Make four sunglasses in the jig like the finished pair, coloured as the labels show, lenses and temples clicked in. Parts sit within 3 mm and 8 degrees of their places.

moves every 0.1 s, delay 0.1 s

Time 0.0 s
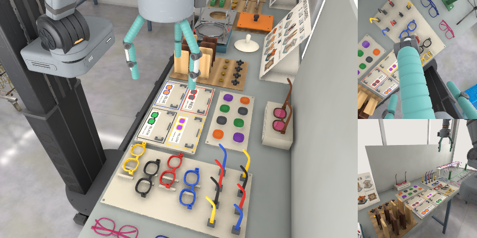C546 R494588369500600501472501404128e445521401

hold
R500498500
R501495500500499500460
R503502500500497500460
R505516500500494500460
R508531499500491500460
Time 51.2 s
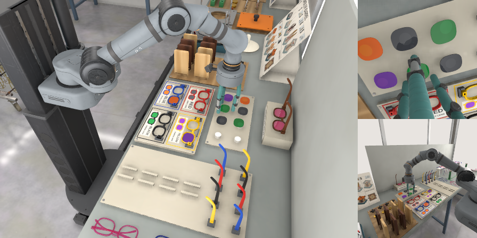C546 R547688450500600500518500402056e495588439

hold
hold
hold
R499499500500500500497
R495493501
R488486501
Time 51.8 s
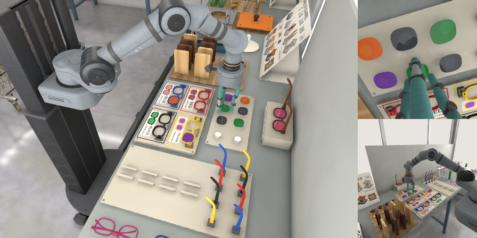C546 R546688450500600500518500402045e495587439

R473483499
R458484495
R449491490500499500500
R446499487500498501500
R446503485
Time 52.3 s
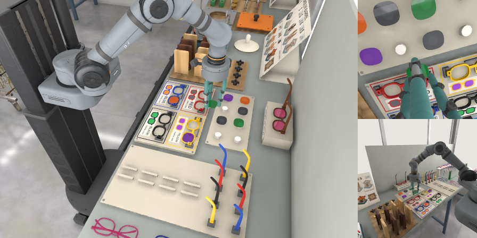C546 R529681448501600500519500402045e481575435

R446504485500499501500e462486485
R445504485500499501500e463488486
R445503486500499501500
R451503487
R457503488501499502500
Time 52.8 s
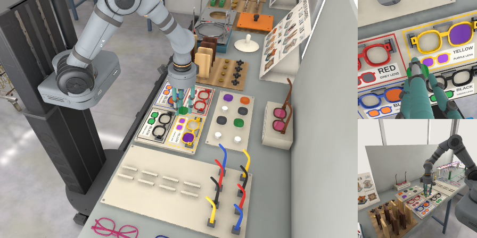C546 R500683440502600500521499402045e460566428

R468502491501499502500
R480501495500499501500
R490501498
R496500499
R499500500
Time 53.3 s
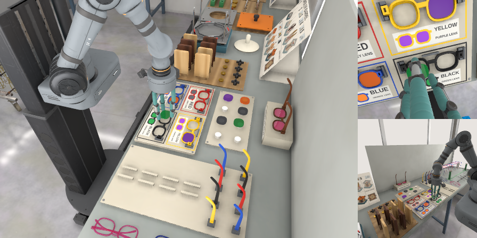C546 R484684436501600500523500403045e451562425

hold
R500500500
hold
hold
R500504500
R501508500
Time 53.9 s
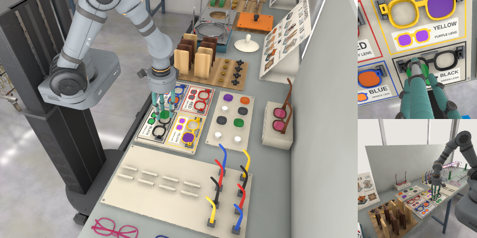C546 R484684435500600500523500403045e451562425

R501509500
R501507500
R500504500
R500503500500500500506
hold
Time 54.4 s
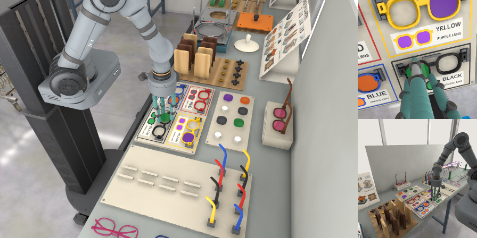C546 R484688435500600500523500403045e453564426

hold
hold
R500500500500500500463
hold
R500499500500500500460
R500499500500500500463
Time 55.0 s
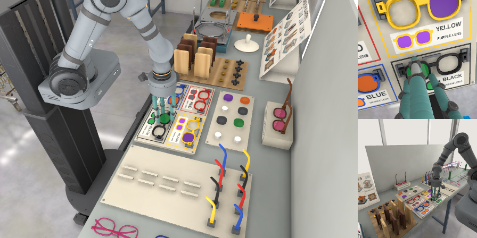C546 R484688435500600500523500403046e454565426

hold
hold
hold
hold
R500501500
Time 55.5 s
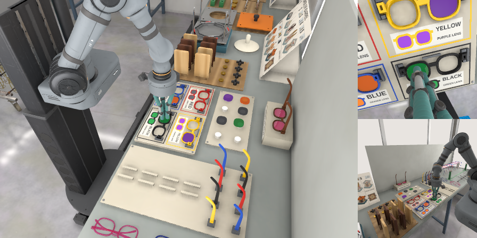C546 R484688435500600500523500403008e454564426

R500504500
R500507500
R500508501
R500509501
hold
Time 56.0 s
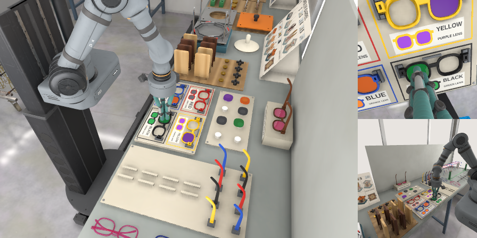C546 R484689435500600500523500403008e455565426

hold
hold
R501501500
hold
hold
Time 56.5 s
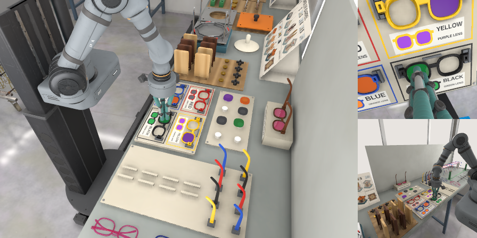C546 R484689435500600500523500403007e455565426

hold
hold
R503489500
R508478500
R521481499
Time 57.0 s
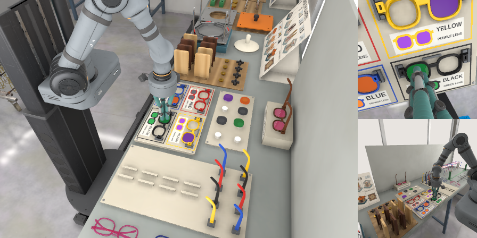C546 R485687435500600500523500403007e454564426

R536490497500500500540
R548498497500500500540
R551502497499500500540
R552502497499499499540
R553502497500499499539
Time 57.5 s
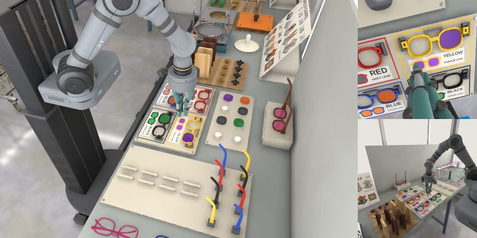C546 R505682434499600500523500403018e464567425

R553503496
R552503497
R547503497
R540502498
R528501498
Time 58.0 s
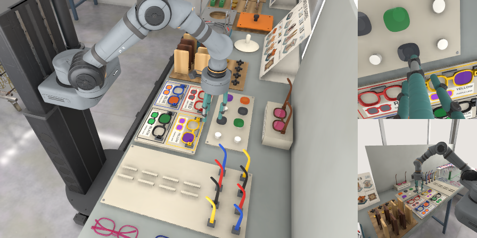C546 R533683433499600501524501403057e484578427

R517501499
R507500499
R502500499
hold
hold
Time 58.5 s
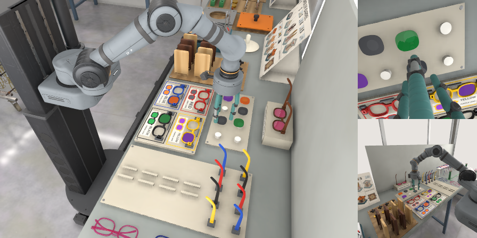C546 R541684432500600500524500403057e490582427

R500504501
R499509501
R499510500499500500500
R500508500
R500506500
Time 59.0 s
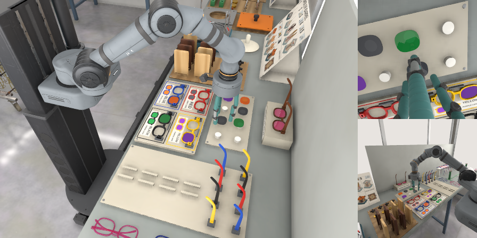C546 R541686433500600500524500403057e490583428

R500504500
hold
hold
R500500500500501500486
hold
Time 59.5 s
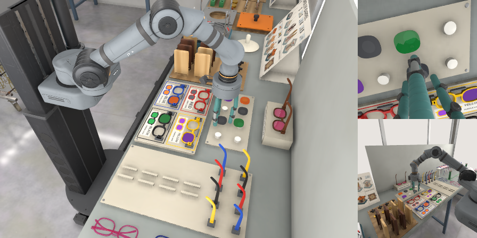C546 R541688433500600499524499403057e491584428

hold
hold
hold
hold
R499499500
R496495502
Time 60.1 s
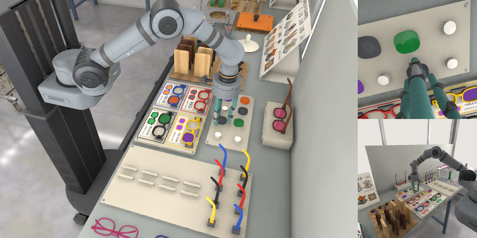C546 R541688433500600499523499403045e491584428

R491490505
R482487513
R475487523e477484508
R472493532
R472500536
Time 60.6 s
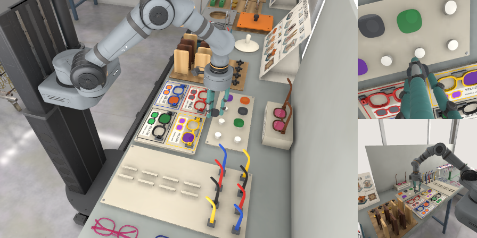C546 R532683440501600499523499403045e484578430

R476503534
R481503527
R486502518
R491501511
R496501506
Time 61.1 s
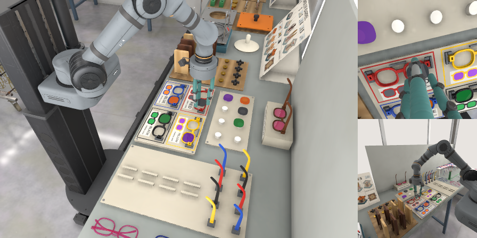C546 R521684455501600499523499403045e477574438

hold
R500500501
R500500500501500500500
hold
hold
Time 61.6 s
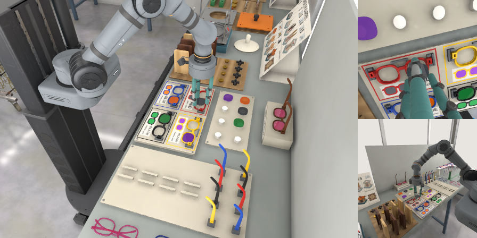C546 R521684456500600500523500403045e477574439

R500504500
R500507500
R500508500500499500500
R501507500
R501505500
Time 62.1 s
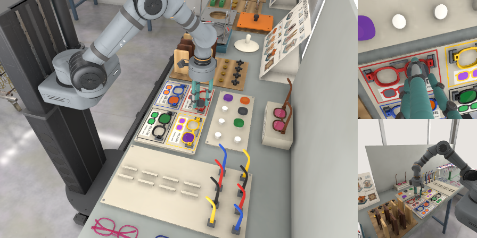C546 R521687456500600500524500403045e478575439

R500503500500500500506
R500501500
hold
hold
R500500500500500500463
hold
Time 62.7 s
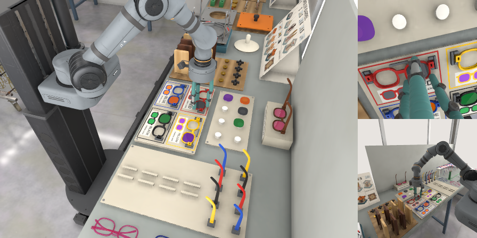C546 R521688456500600500524500403051e479576439

R500500500500500500460
R500500500500500500462
hold
hold
hold
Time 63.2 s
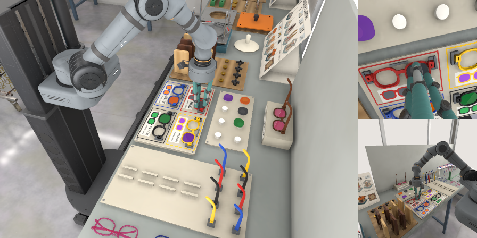C546 R521688456500600500524500403022e479576439

hold
hold
R500504500
R500508500
R500509500
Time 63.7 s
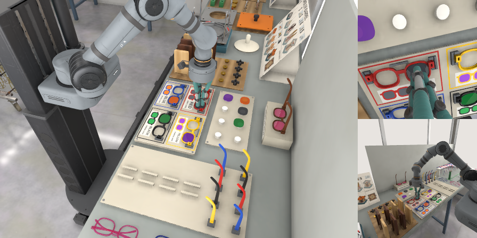C546 R521689456500600500524500403008e479577439

R500511500
R500512500
hold
hold
R501497499
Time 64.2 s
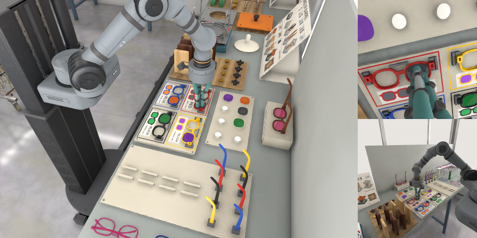C546 R521689456501600500524500403008e479577440

R504485499
R517479497
R529482493500501500540
R543493490499501500540
R552501489499500500540
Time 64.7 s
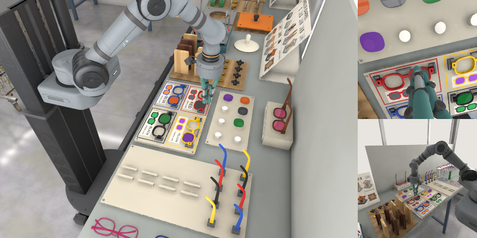C546 R530682454500600500523500403011e481576438

R554504489500500500540
R553503488500501499534
R549503489
R543503491
R530502493
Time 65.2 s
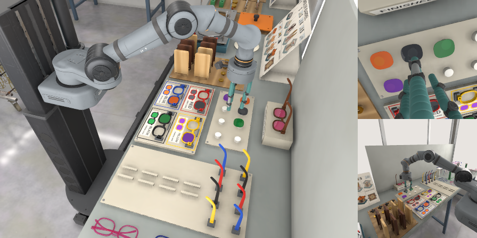C546 R558683448499600500522501403053e501591440

R518501496
R509500498
hold
hold
hold
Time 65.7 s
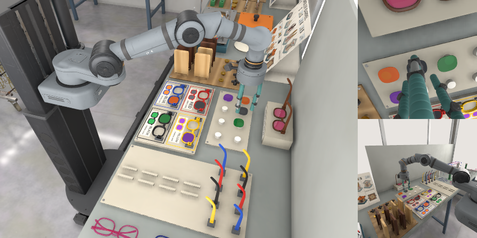C546 R565684446500600500523500403056e507598441

R500504500500501500500
R500508500
R501510500
R500508500
R500506501
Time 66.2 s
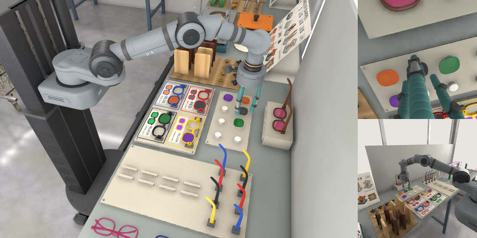C546 R565687446500600500522500402056e508600441

R500504501
R500502500
hold
hold
R500500500500501500487
hold
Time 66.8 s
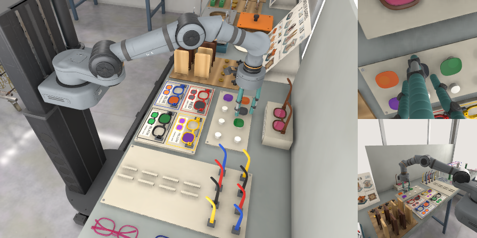C546 R565688446500600500522500402056e508601441

hold
hold
hold
hold
hold
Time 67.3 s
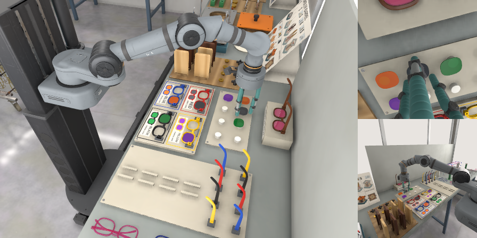C546 R565688446500600500521500402047e508601441

hold
R500499500
R496494501
R489488504
R477485512
R466485520500499500500e474471502
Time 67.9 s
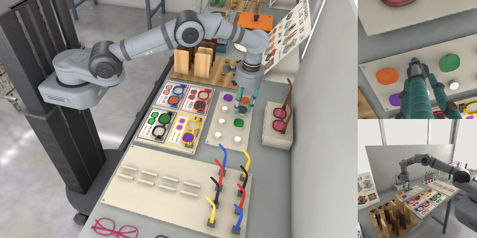C546 R563686447500600500521500402045e506597441

R460492527
R458500530
R458504531500499501500
R459503530
R463502527
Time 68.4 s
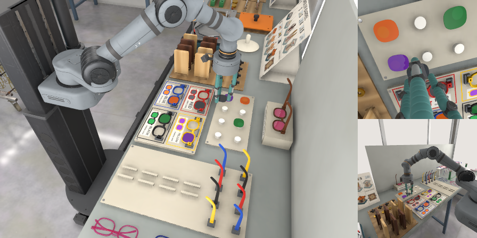C546 R542683461501600499522499402045e491583445

R468503523
R478503516
R487501510501499501500
R493500506
R497500503
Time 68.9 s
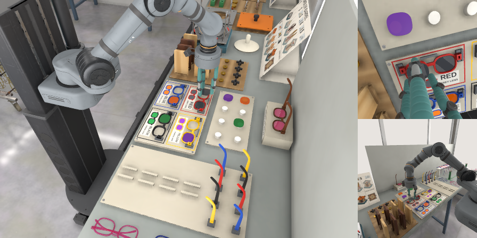C546 R527684472501600499523499403045e482578450

hold
hold
hold
R500504500
R499508500
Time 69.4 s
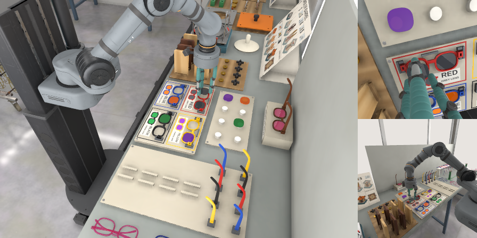C546 R526684473500600500523500403045e482578450

R499509500
R500507500
R500505500
R500503500500500500505
hold
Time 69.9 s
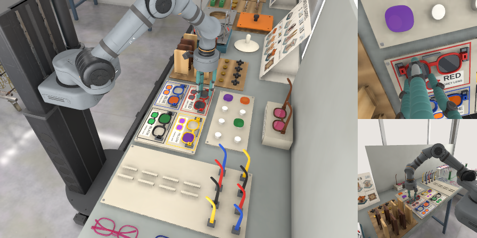C546 R526688473500600500523500403045e483580451

hold
hold
R500500500500500500490
R500500500500500500464
hold
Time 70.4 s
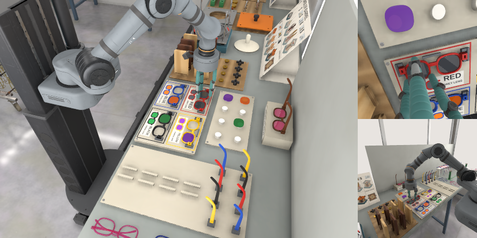C546 R526688473500600500523500403046e483580451

R500500500500500500467
hold
hold
hold
hold
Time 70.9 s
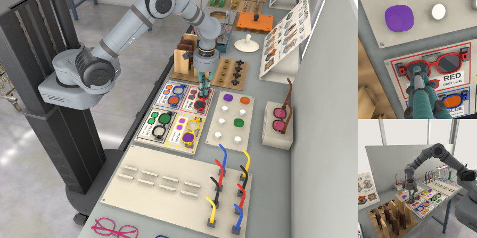C546 R526688473500600500523500403009e483580451

hold
R500502500
R500506500
R500509500
R500511500
R500512500
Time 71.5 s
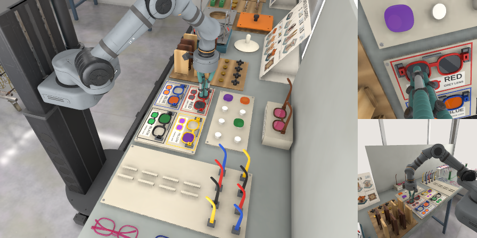C546 R526689473500600500523500403009e484580451

hold
hold
R501498499
R504485498
R517479496
R529482493500499499540
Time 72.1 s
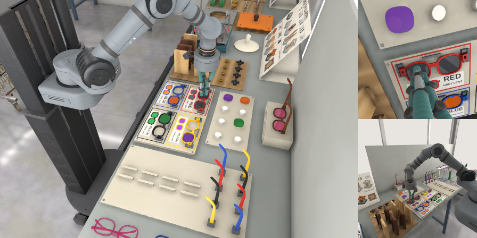C546 R527687472500600500523500403009e483579450

R543493490499498500540
R552501488499497500540
R554504487500498500540
R554503487500498499535
R550503488500498499500
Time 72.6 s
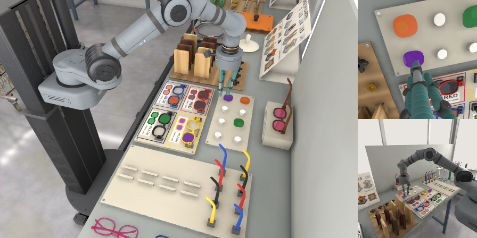C546 R549683467499600500526500404030e498588450

R543503490499498499500
R531502493
R519501496
R509500498
hold
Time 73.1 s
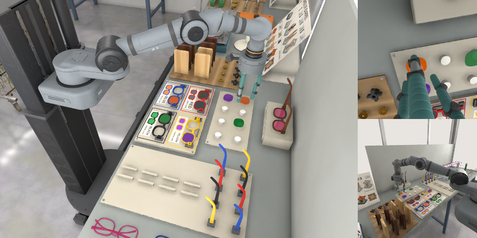C546 R569684463499600500529500404057e511605454

hold
hold
R501504500
R501509500
R500510500500501500500
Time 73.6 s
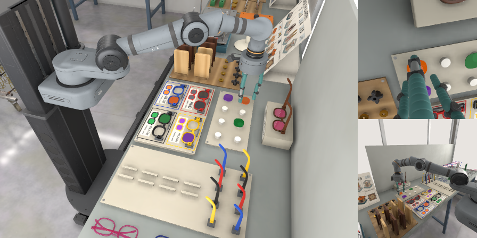C546 R570684463500600499529499404057e512606455

R500508500
R500505500
R500504500
hold
hold
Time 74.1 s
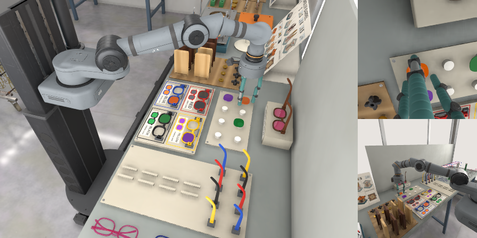C546 R570688463500600499528499404057e512607454

hold
R501500500500501500486
hold
R500500500
hold
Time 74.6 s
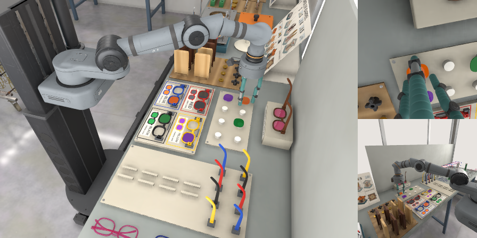C546 R570688462500600499527499404049e512608454

hold
hold
R498496501500500500497
R493489503
R482484505e485473493
R467482509
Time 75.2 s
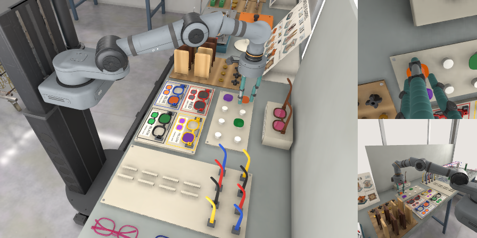C546 R569686463500600499527499404045e511605454

R455486511
R449494514501501500500
R446501515
R445504515
R446503514
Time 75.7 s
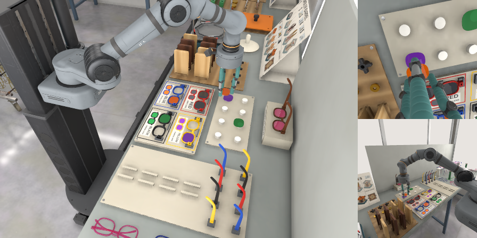C546 R545681469502600499526499403045e493585450

R446503514500501502500
R446504514
R447504515500501501500
R449503514501501501500e469489501
R453502512
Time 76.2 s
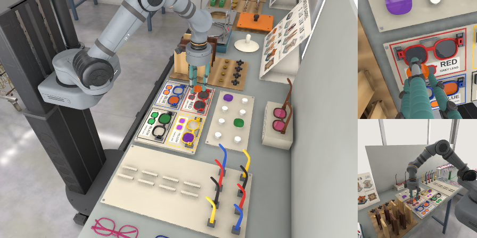C546 R516683476502600499524499403045e475574451

R463502509500501502500
R476502507
R486502504
R493501502
hold
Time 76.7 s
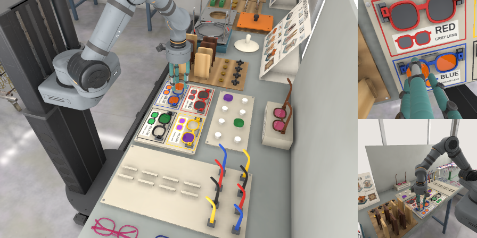C546 R498684481501600499523499403045e465570452

hold
R500500500
hold
hold
R500504500
R500508500
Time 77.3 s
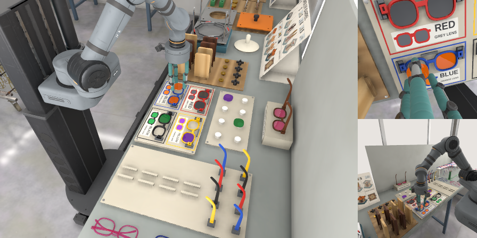C546 R497684481500600500523500403045e465570452

R500508500500499500500
R500506500
R500505500
R500503500500500500505
hold
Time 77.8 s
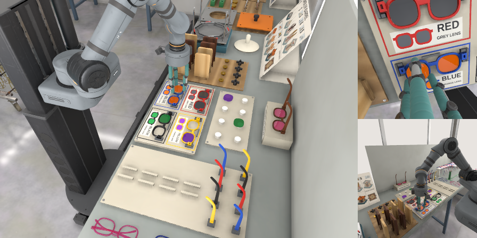C546 R497688481500600500524500403045e466572453

hold
hold
R500500500500500500464
hold
R500500500500500500460
